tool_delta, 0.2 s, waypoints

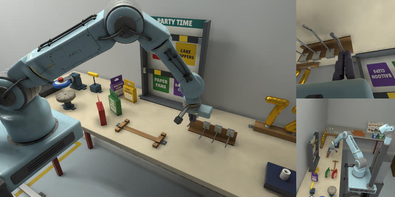R 176 511 671, 15 96 24, -85 1 52, 3. Camera 598, -1 52 86, 100 3 0

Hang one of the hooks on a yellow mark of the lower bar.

R484527485500500500497
